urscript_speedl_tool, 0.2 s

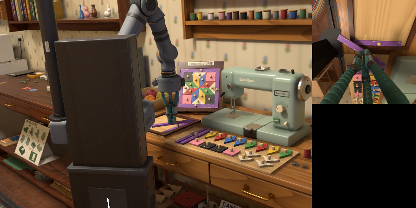R 28 543 1612, 0 100 0, 5 0 100, 10. Base. Camera 1376, -2 28 96, 100 8 0

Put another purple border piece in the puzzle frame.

speedl(in_tool([0.090, 0.056, -0.001, 0.00, -0.01, 0.70]), a=5)
rq_move(253)
set_base([0.000, 0.000, 0.00])
